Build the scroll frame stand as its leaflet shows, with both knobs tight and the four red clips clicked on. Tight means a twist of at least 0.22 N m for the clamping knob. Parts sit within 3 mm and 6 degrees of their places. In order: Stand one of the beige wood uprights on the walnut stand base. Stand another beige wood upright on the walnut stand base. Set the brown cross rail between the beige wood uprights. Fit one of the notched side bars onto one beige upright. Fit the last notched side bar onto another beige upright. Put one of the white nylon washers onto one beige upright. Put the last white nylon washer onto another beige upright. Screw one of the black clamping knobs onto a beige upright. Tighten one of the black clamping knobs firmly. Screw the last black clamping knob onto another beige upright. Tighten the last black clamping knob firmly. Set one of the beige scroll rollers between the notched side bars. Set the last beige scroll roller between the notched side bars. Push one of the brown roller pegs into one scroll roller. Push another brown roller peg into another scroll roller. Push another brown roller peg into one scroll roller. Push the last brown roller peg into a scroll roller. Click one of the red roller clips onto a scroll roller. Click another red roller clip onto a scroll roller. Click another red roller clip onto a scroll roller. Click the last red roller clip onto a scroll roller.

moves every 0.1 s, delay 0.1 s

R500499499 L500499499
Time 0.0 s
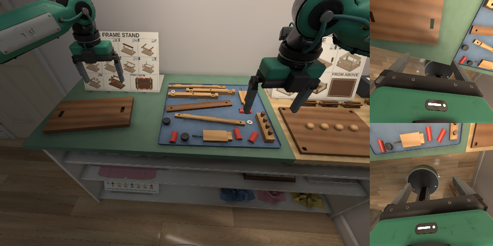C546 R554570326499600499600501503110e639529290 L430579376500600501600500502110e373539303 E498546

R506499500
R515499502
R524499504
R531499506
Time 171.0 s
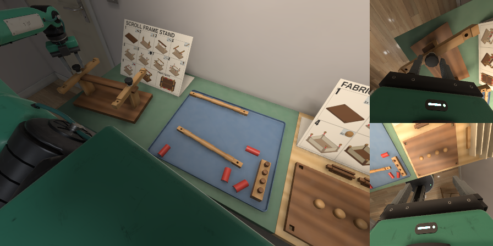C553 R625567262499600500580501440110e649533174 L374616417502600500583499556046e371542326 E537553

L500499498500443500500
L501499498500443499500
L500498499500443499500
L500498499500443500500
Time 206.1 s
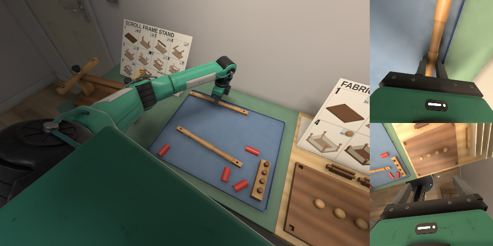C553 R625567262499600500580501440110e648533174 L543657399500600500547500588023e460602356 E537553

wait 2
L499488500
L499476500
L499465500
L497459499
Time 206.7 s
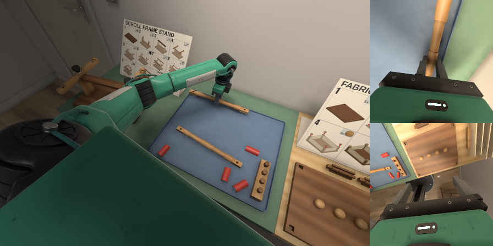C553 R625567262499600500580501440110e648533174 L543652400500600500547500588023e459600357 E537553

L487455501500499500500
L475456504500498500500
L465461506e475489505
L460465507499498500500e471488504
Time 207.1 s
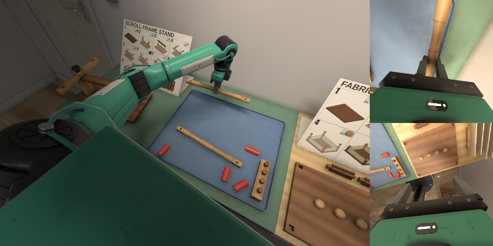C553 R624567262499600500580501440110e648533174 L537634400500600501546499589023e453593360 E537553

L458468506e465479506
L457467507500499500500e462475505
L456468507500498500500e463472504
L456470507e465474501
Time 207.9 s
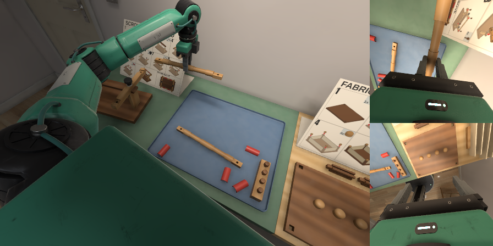C553 R625567262499600500580501440110e648533174 L501608407501600500542500591023e422576361 E537553

L449485508
L449488508500499500500
L449491508500499500500
L448493508500498500500
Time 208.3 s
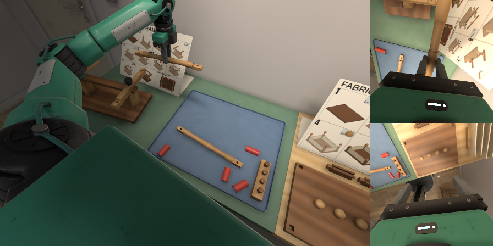C553 R625567262499600500580501440110e648533174 L479601411501600500540500592023e407571356 E537553

L448496508500498500500
L447498508
L447500507500498501500
L448502507
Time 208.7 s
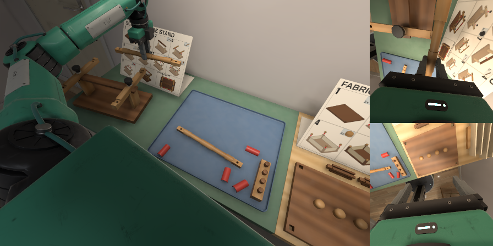C553 R625567262499600500580501440110e648533174 L456600415501600500538500592023e393565348 E537553

L450505508501498500500
L453510507
L464518505
L477524502500499501500
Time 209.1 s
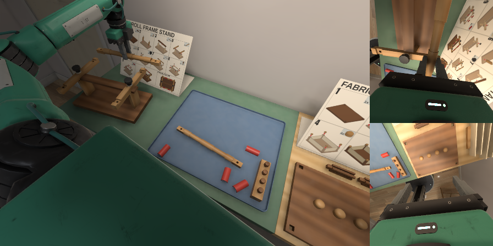C553 R625567262499600500580501440110e649533174 L434603419501600500536499593023e384560341 E537553

L489524501
L497518500
L500509499
hold
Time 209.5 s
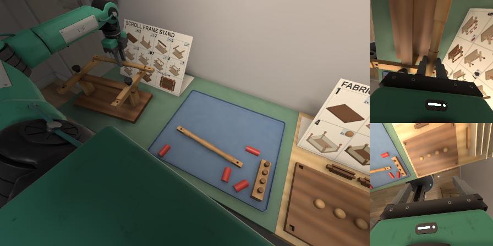C553 R625567262499600500580501440110e649533174 L428613420500600500535500594023e382560339 E537553

hold
L500498498
hold
hold
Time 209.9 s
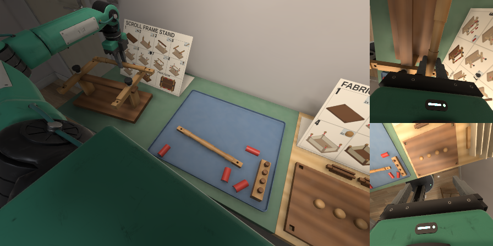C553 R625567262499600500580501440110e649533174 L428614420500600500535500594023e382560339 E537553

L501498498
L502498498
hold
L501498498500500499500
L500498498
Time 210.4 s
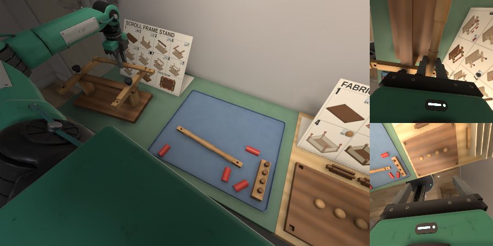C553 R625567262499600500580501440110e649533174 L429614420500600500535500594023e382560339 E537553

hold
L497499501502500500500
L491500506504499499500
L486500510506499498500
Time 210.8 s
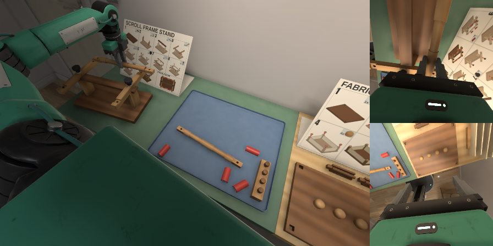C553 R625567262499600500580501440110e648533174 L428614421501600502535498594023e381560338 E537553

L482501513508499497500
L480502514509500497500
L480501514509500498500
L484501512507499498500
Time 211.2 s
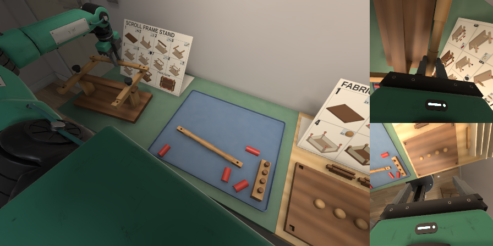C553 R625567262499600500580501440110e649533174 L420615427505599513533486593023e378557335 E537553

L487501510506499498500
L492503506504500499500
L496506502
L499505499501500500500
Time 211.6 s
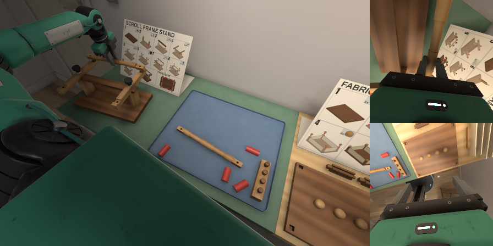C553 R625567262499600500580501440110e649533174 L415617431507598520532479592023e377555334 E537553

hold
hold
hold
L501500499
L501502499
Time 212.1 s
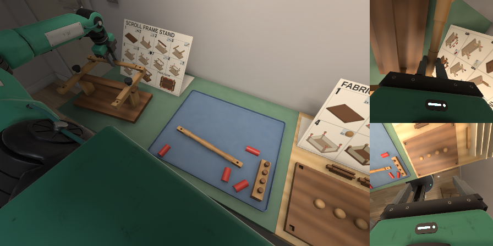C553 R625567262499600500580501440110e649533174 L415619431507598521532478592023e376555333 E537553

L501502498
L500500498
L499499497
L499499496
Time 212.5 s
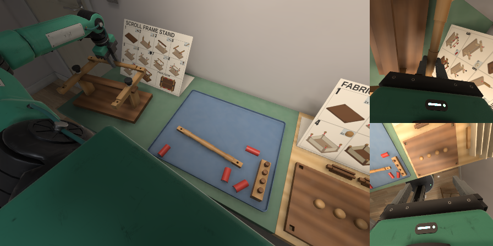C553 R625567262499600500580501440110e649533174 L415620431507598521532478592023e376555334 E537553

L499499495
L499498496498500500500
L499499497494500502500
L500501498490500504500
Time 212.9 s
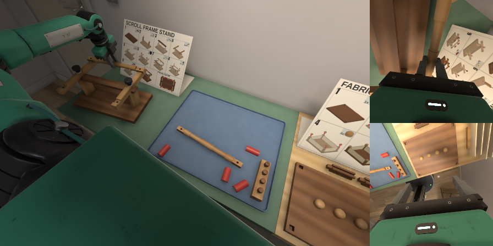C553 R625567262499600500580501440110e649533174 L415620430507598520532479592023e376555333 E537553

L501502499488500504500
L501501499490500503500
L501501499493500502500
L501501499496500501500
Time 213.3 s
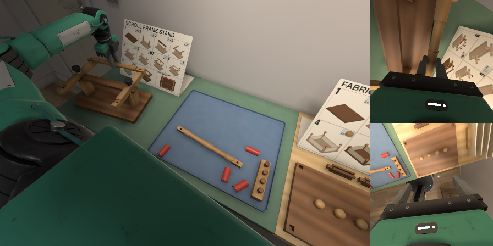C553 R625567262499600500580501440110e648533174 L415621430502600505533495594023e382562339 E537553

hold
hold
L500499498500500500500
hold
L500499498500500500512
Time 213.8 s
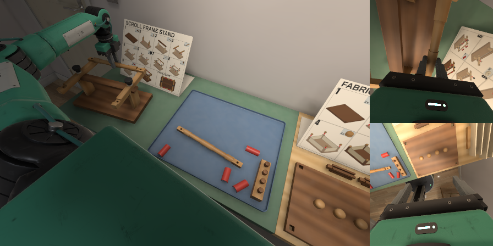C553 R625567262499600500580501440110e649533174 L415621431500600501533499594023e385564341 E537553

hold
L500498499
hold
hold
hold
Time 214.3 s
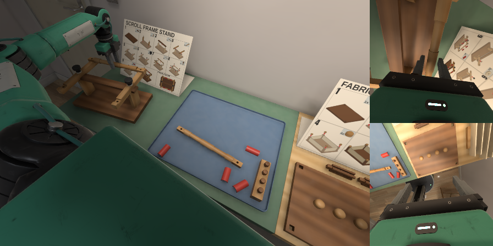C553 R625567262499600500580501440110e649533174 L415621431500600501533499594035e385564342 E537553

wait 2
L500487498
L501475498500500500503
L503463496500501500500
L507460493500502500500
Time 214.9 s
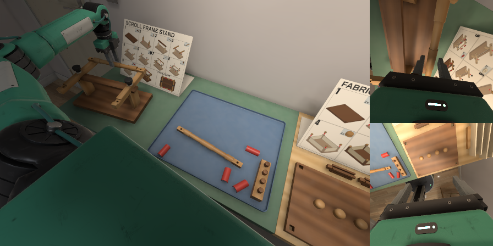C553 R625567262499600500580501440110e649533174 L415616431500600501533499594038e385563341 E537553

L520471482500503500500
L534486470500503500500
L540495464500503500500
L542497463500503500500
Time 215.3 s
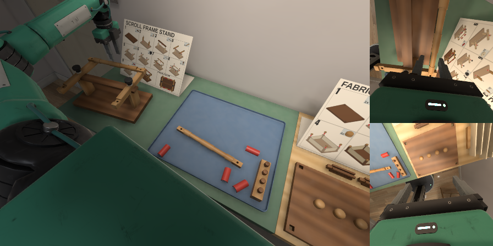C553 R625567262499600500580501440110e649533174 L423605423500600501537499593038e382559339 E537553

L542499462
L542499462499502499500
L542501463499503499500
L543502463499503500500
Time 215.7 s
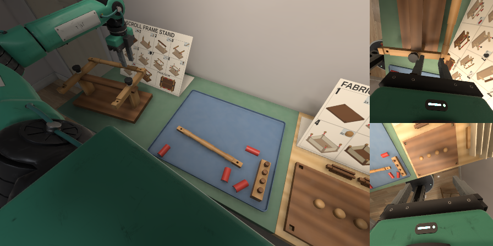C553 R625567262499600500580501440110e649533174 L441604408500600501540499591038e380558337 E537553

L542504463500503500500
L542506463500503499500
L541509464499503499500e512509511
L541510464499503500500
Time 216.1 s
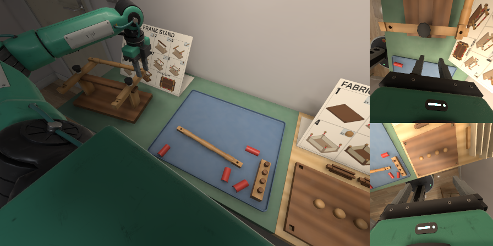C553 R625567262499600500580501440110e648533174 L459606392500600501545499590038e382560339 E537553

L541511464500503500500
L541513464500503500500
L540514465499503499500
L539515465499503499500
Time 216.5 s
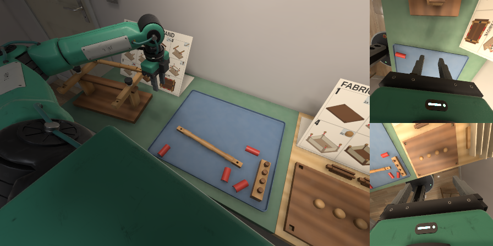C553 R625567262499600500580501440110e648533174 L477611377500600501549499587038e390567345 E537553

L538517465500503500500
L538519466500503500500
L538521466500503500500
L537522467500503500500
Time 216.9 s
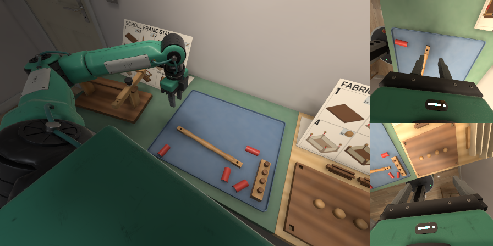C553 R625567262499600500580501440110e648533174 L494619362500600501552500585038e402577352 E537553

L537522467500503500500
L537522467500503500500e540523509
L537523467500503499500e541523506
L535523469500503499500
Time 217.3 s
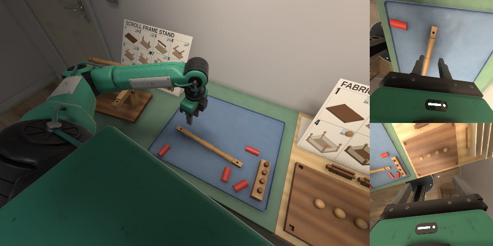C553 R625567262499600500580501440110e648533174 L510629348499600501556500583038e419588356 E537553

L527525474
L519526482500502500500
L510524490
L503519496
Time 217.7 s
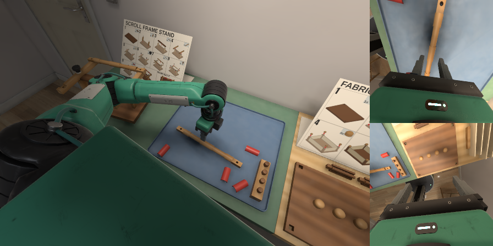C553 R625567262499600500580501440110e648533174 L523640337499600501559500581038e432598356 E537553

L499510498
L499503500
hold
L499499500
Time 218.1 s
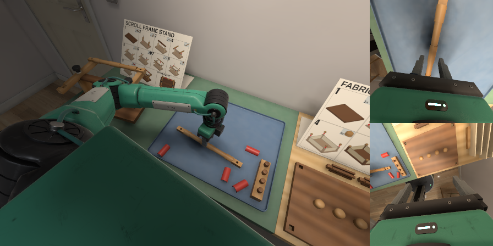C553 R625567262499600500580501440110e648533174 L524646336500600500559500580038e433600355 E537553

hold
hold
L498499500
L498499501
hold
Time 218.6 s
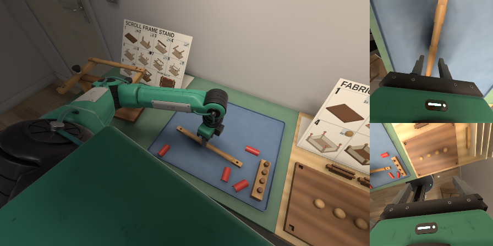C553 R625567262499600500580501440110e648533174 L523646336500600500559500580038e433600355 E537553

hold
hold
L500505499
L501512499499500500500
L501516499
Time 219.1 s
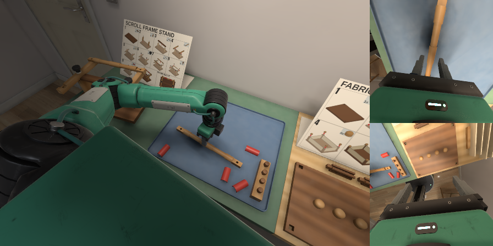C553 R625567262499600500580501440110e648533174 L524646337500600501559500580038e433600355 E537553

L500517499
L500516500
L499513500
L499510499
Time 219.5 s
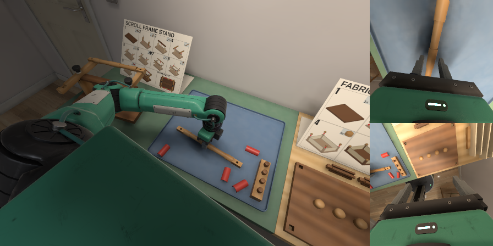C553 R625567262499600500580501440110e648533174 L524654337499600499559501581038e433603354 E537553

L499507499
hold
L499501500
L499500500500500499462
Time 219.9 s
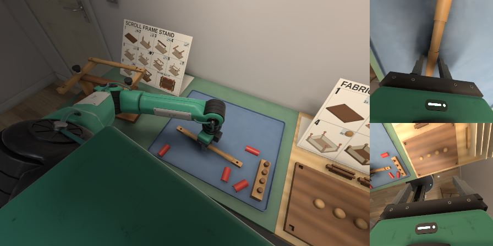C553 R625567262499600500580501440110e648533174 L524657336500600499559501580038e433604353 E537553

hold
hold
hold
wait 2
L500487499
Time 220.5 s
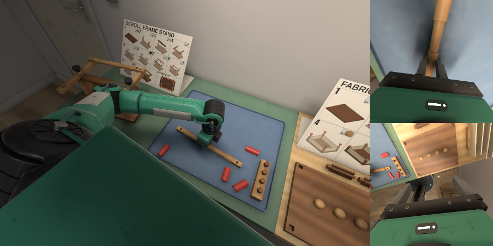C553 R625567262499600500580501440110e648533174 L524658336500600499559500580023e432604353 E537553

L499475499
L497464501500499500500
L493459502500498500500
L479460507500497500500
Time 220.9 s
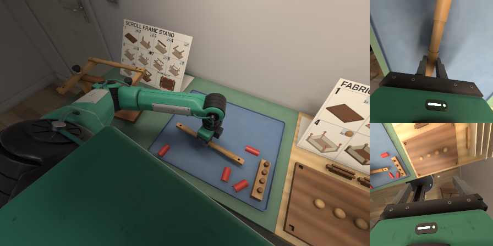C553 R625567262499600500580501440110e648533174 L524648337501600500559500581023e432601355 E537553

L464465511500497500500
L456468513500496500500
L455470514500496501500
L455471515500497501500
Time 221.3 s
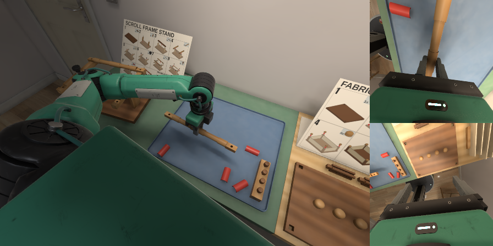C553 R625567262499600500580501440110e648533174 L511633341501600500555499584023e419590355 E537553

L455472515500497500500
L454473514500497500500
L453475514500497500500
L452477514500497500500
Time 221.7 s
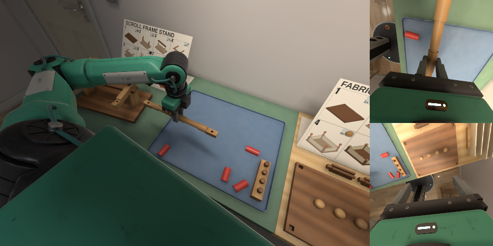C553 R625567262499600500580501440110e648533174 L491621348501600500551499586023e398576350 E537553

L451479514500496500500
L450480514500496500500
L450482514500497500500
L449485514500497500500
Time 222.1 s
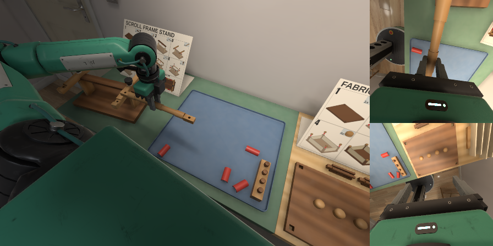C553 R625567262499600500580501440110e648533174 L470612354501600500546499589023e378557336 E537553

L448488514500496501500
L448491513500496501500
L447493513501497500500e483468459
L447496513501497500500
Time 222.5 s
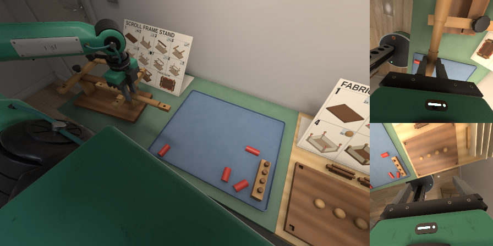C553 R625567262499600500580501440110e649533174 L448607361501600500542500591023e366538317 E537553

L446498512500497500500
L447499512500497501500
L449501511500496501500
L457507509501497500500
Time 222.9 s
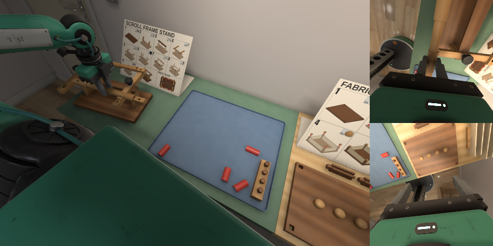C553 R625567262499600500580501440110e649533175 L425606367501600501538499593023e362527302 E537553

L467514507501498500500
L481517503500498501500
L492517501
L499510500
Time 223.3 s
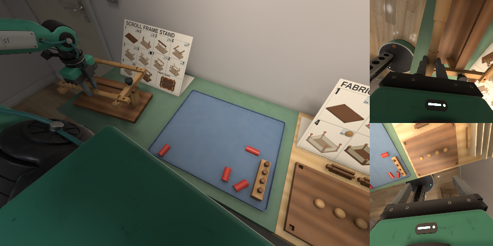C553 R625567262499600500580501440110e649533175 L411612370501600501534499594023e361524298 E537553

hold
hold
L500498498
Le498504499
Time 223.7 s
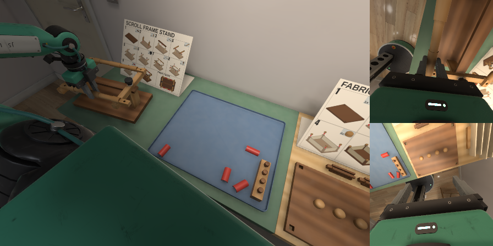C553 R625567262499600500580501440110e649533175 L410614371501600501534499594023e361525299 E537553

hold
L497500501499500500500
L492501505497500501500
L487501509494500502500
